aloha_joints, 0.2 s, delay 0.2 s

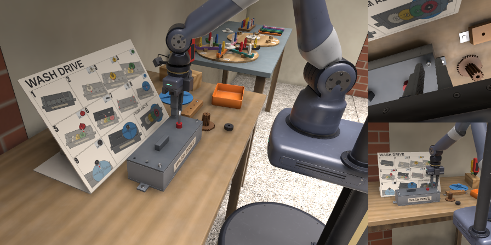R joints -23 36 92 0 52 22, 466 169 90, 0 0 -100, 0 -100 0, 22. Torso joints 496. Base. Camera 154 855 493, 33 -79 -51, -91 -41 4
[-0.394, 0.629, 1.600, -0.003, 0.910, 0.391, 0.20, 0.496, 0.000, 0.000, 0.000]

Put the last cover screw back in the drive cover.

[-0.305, 0.559, 1.622, -0.003, 0.957, 0.302, 0.20, 0.496, 0.000, 0.000, 0.000]
